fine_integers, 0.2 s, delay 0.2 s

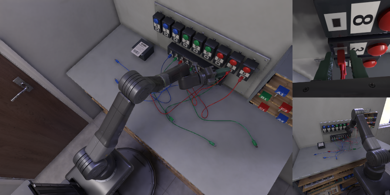R 857 -215 255, 81 -58 0, 0 0 100, 30. Base. Camera 229 -345 1145, 25 37 -90, 66 -74 -12
85669,-21456,25523,14398,7400,7396,2992,0,0,0

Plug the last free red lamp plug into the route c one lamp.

84691,-20728,25498,14412,7389,7398,2990,-9,-1,-1
